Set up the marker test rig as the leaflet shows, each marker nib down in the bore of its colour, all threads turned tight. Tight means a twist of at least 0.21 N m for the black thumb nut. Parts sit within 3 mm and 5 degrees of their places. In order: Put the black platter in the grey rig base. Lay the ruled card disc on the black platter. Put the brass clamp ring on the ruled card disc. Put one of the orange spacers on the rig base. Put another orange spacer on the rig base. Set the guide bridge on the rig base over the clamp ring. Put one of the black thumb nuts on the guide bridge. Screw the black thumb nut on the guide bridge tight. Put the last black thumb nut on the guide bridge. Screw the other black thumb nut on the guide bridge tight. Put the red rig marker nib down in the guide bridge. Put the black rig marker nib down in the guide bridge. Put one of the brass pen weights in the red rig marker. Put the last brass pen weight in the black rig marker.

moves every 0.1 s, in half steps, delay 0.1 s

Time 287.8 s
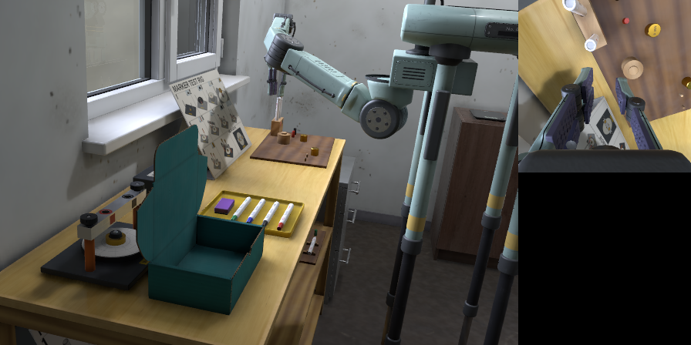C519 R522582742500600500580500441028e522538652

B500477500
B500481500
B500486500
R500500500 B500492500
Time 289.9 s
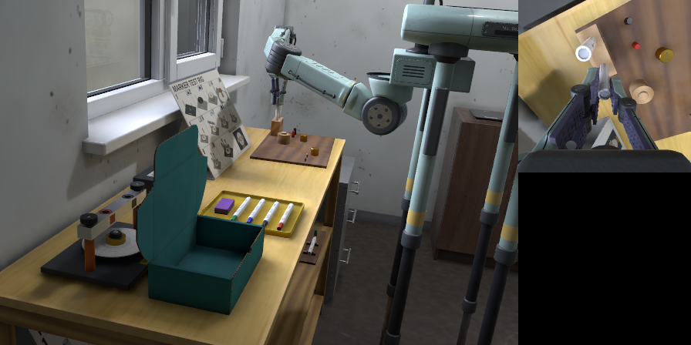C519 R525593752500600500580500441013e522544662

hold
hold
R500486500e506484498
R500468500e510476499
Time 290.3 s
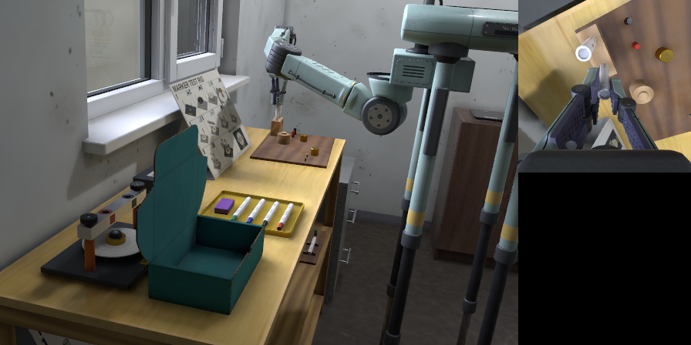C519 R525593752501600500580499441012e522544662

R500438500
R500422500
R499426498
R498440492
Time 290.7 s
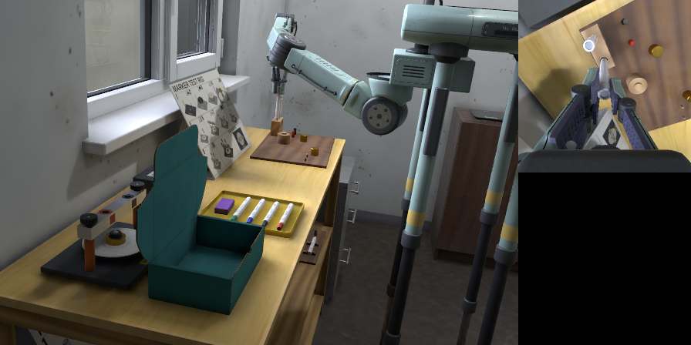C519 R525580752501600500580500441012e524539663

R489460470
R478472444e478476444
R466484418e464478417
R462486403500500500500e460482403
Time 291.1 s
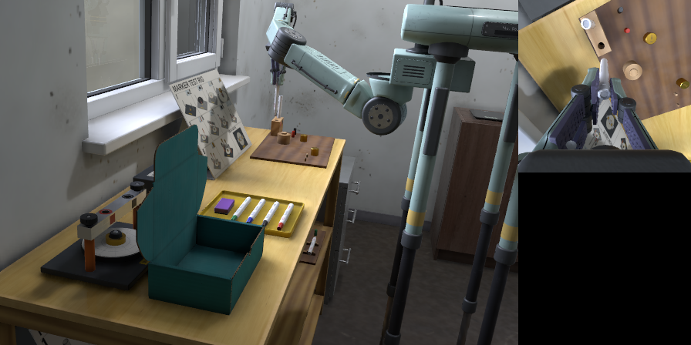C519 R522572744500600500580500441012e524534658

R459488393e462490396
R459490393e470494396
R459492393e475496399
R460492395e482498401
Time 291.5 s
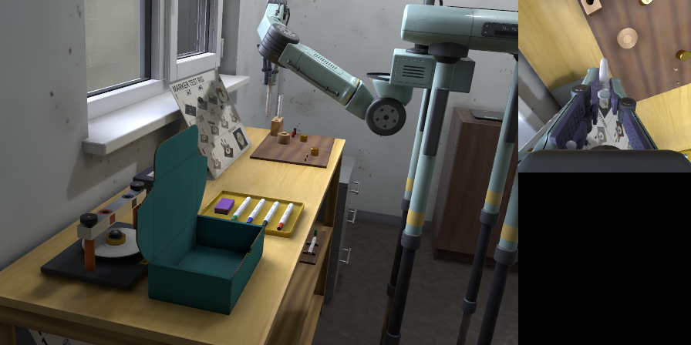C519 R514570722499600501580501441012e516531637

R459492393e489498401
R458494396e493504404
R457492394e498506405
R460492395e503508408
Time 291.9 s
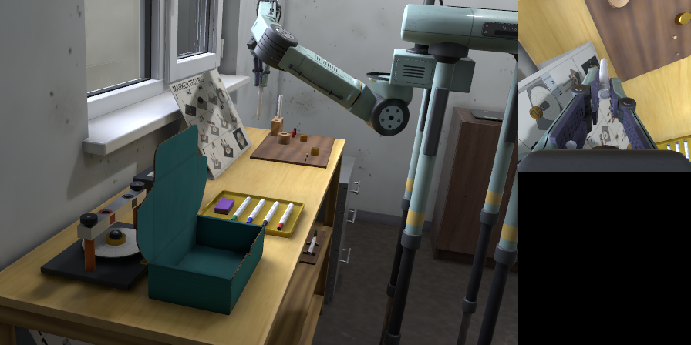C519 R506568701500600501580501441012e514531616

R459492393e507508409
R459492391e512510409
R459492393e515512415
R459494393e519512420
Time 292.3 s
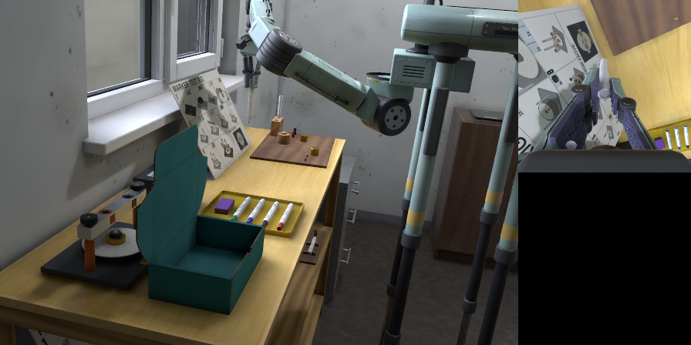C519 R497567679500600501580501441012e515533597

R460494395e520514426
R460492397e523514429
R457492394e524516433
R458492396e526514438
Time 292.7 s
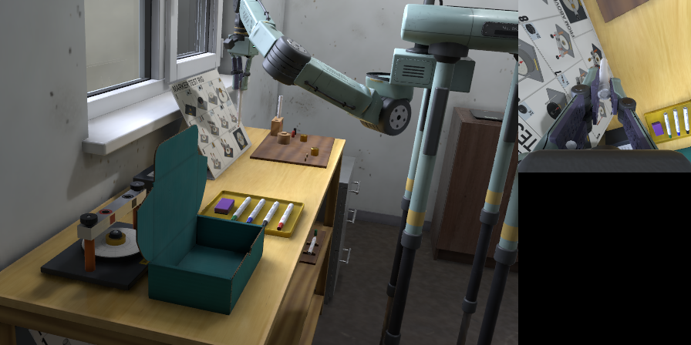C519 R489565657500600501580500441012e520536580

R459492393498500499500e537498440
R460492397e545484446
R460492395e542490451
R459492393e533504455
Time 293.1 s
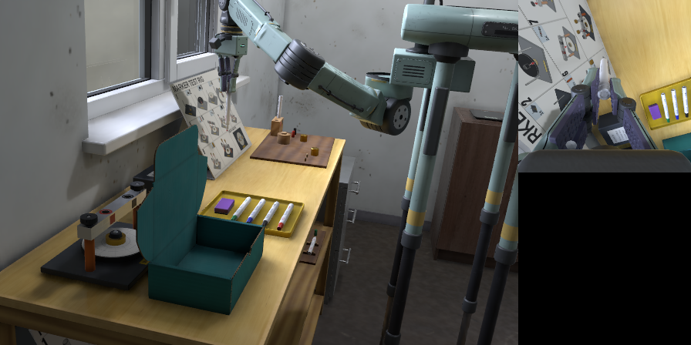C519 R481564635501600500580499441012e527536568

R460492395e530506460
R460492395e538486466
R459492393e537484471
R460492395e525494478
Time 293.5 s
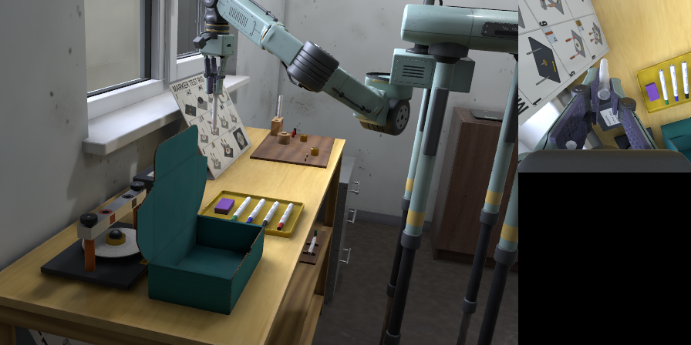C519 R473562613501600500580499441012e534536559

R459494393e515504481
R460494397e511506487
R460492395e506502492
R457492394e500502500
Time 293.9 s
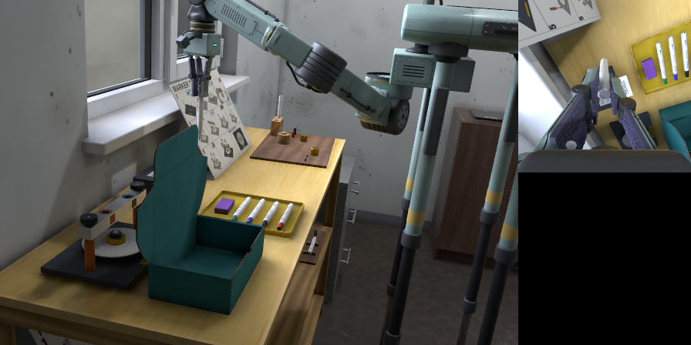C519 R465560591501600500580499441012e538536555

R458494398e495498505
R459494401e491498511
R464494410e485498515
R469494421e483496519
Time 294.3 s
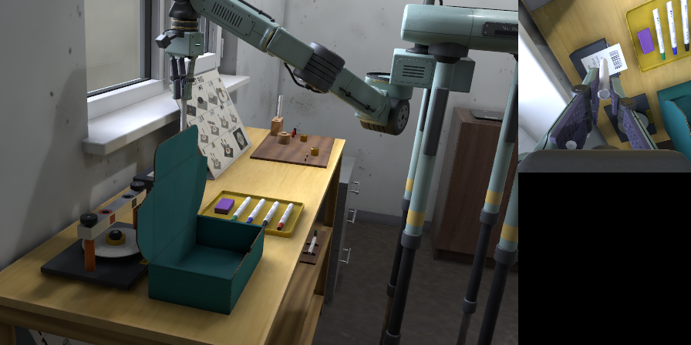C519 R457559570501600500580499441012e537536556

R478496446e486496516
R487498468e491494511
R492498488
hold
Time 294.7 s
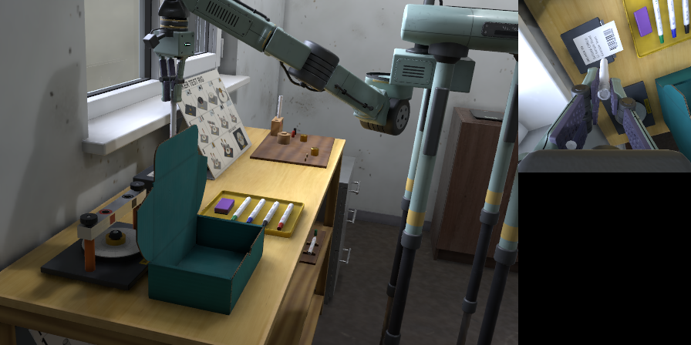C519 R453558560501600500580499441012e535535559

R498500501500500500500
hold
hold
hold
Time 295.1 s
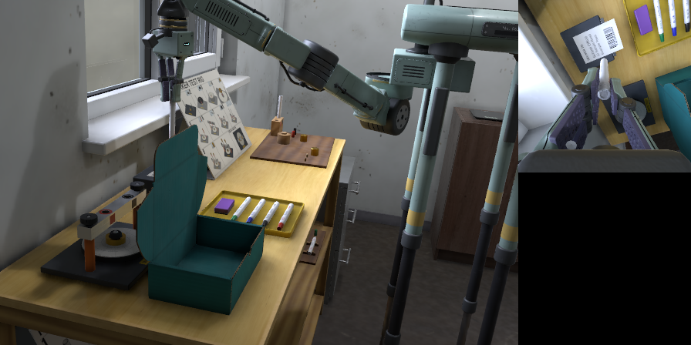C519 R453558559501600500580499441012e534535560

hold
R501500502
R499500502
hold
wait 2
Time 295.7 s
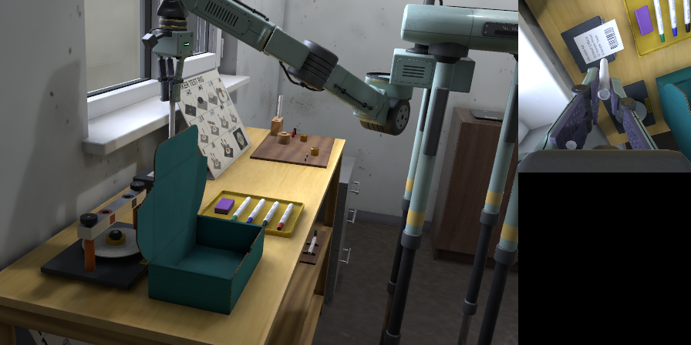C519 R453558560501600500580499441012e534535560

hold
B500502500
B500506500
B500512500
B500518500
B500523500
